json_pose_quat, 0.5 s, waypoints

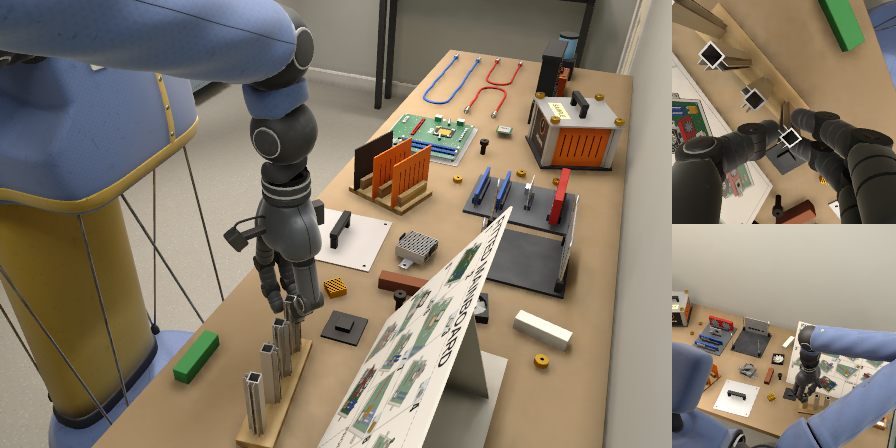R 564 -237 108, 0 -1 -100, -80 60 -1, 9, tips 0 -15 177, 15 16 178, -15 16 178. Base. Camera 837 -772 662, -30 76 -57, 93 37 1
{"arm": {"position": [0.564, -0.237, 0.108], "rotation": [0.000, 0.448, -0.894, 0.004], "gripper": 0.009, "thumb": [0.000, -0.015, 0.177], "index": [0.015, 0.016, 0.178], "middle": [-0.015, 0.016, 0.178]}, "base": [0.000, 0.000, 0.000]}

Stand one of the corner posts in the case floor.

{"arm": {"position": [0.563, -0.237, 0.109], "rotation": [0.000, 0.448, -0.894, 0.003], "gripper": 0.000, "thumb": [0.000, -0.005, 0.172], "index": [0.015, 0.008, 0.175], "middle": [-0.015, 0.008, 0.175]}}
